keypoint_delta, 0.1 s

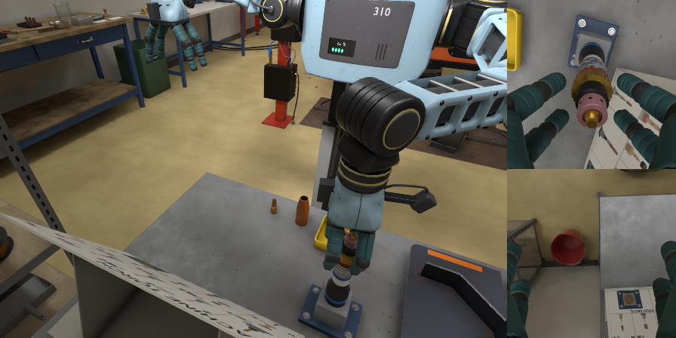R -185 207 724, 0 100 0, 88 0 -48, 112, tips 19 -66 131, 19 66 131, -19 66 131, -19 -66 131. L 133 364 292, 0 100 0, -23 0 -97, 41, tips 18 29 131, 19 -29 131, -19 -29 131, -19 29 131. Base. Camera 554, 0 59 81, 100 0 0

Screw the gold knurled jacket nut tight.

R500500500t500500500i500500500m500500500r500500500 L498501492540499508462499492t500501500i500500500m500500500r500501500 B500500500
